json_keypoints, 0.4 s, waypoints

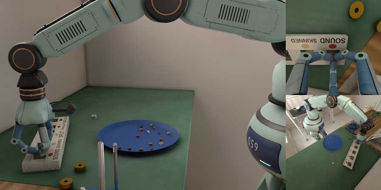R 661 -71 34, 0 1 -100, 51 86 1, 8, tips 0 -12 132, 11 6 132, -11 6 132. Base. Camera 523 631 363, -19 -95 -25, -98 20 0
{"arm": {"points": [661.0, -71.8, 154.4, 654.0, -83.4, 34.3, 668.4, -58.9, 34.5], "thumb": [0.0, -12.1, 132.1], "index": [11.2, 5.6, 132.2], "middle": [-10.7, 5.7, 132.4]}, "base": [0.0, 0.0, 0.000]}

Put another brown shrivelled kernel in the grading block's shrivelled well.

{"arm": {"points": [517.8, -90.3, 171.4, 510.2, -104.9, 51.3, 526.9, -74.1, 51.6], "thumb": [0.0, -15.4, 132.2], "index": [13.7, 7.7, 132.3], "middle": [-13.3, 8.1, 132.3]}, "base": [-0.1, 0.0, 0.000]}
